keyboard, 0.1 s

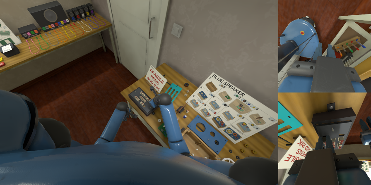R 94 747 364, -21 90 39, -76 9 -64, 13. L -108 889 282, 0 100 0, 51 0 86, 20. Base. Camera 1586, 0 86 51, 100 0 0

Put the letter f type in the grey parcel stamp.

R> f1 x2
